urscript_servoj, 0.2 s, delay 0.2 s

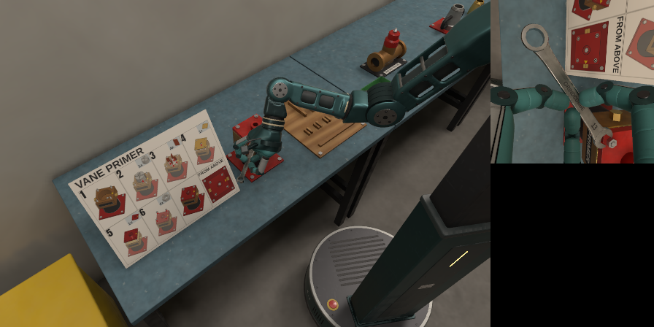R joints -71 25 76 40 -94 63, 166 505 159, 7 41 -91, 99 7 10, 12, tips 0 -12 135, 15 9 137, -12 7 135. Torso joints 832. Base. Camera -452 591 950, 62 -8 -78, -15 -99 -2
servoj([-1.2439, 0.4283, 1.3283, 0.7003, -1.6454, 1.0938])
rq_move(234)
set_thumb([0.000, -0.012, 0.135])
set_index([0.015, 0.009, 0.137])
set_middle([-0.012, 0.007, 0.135])
set_torso([0.832])
set_base([0.000, 0.000, 0.0000])

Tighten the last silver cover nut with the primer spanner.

servoj([-1.2350, 0.4330, 1.3153, 0.7010, -1.6442, 1.0817])
rq_move(255)
set_thumb([0.000, -0.012, 0.134])
set_index([0.009, 0.006, 0.133])
set_middle([-0.009, 0.005, 0.134])
set_base([0.000, 0.000, -0.0004])
